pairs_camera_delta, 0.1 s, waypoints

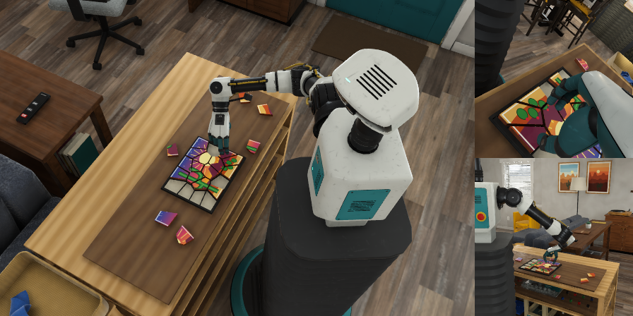R -43 -46 1614, 7 69 72, -12 73 -68, 42, tips 15 18 125, 24 75 126, 6 76 126, -10 41 65, -21 39 59. Base. Camera 1428, 2 -54 -84

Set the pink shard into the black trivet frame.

position x=+0 y=+2 z=-2 rotation rx=+0.2 ry=-0.1 rz=+0.0 grip=+1 thumb thumb_x=+0 thumb_y=+0 thumb_z=+0 index index_x=+0 index_y=+1 index_z=+0 middle middle_x=+0 middle_y=+0 middle_z=+0 ring ring_x=+0 ring_y=+0 ring_z=+0 little little_x=+1 little_y=+0 little_z=+0 | base forward=-30 left=+34 turn_left=+4.4
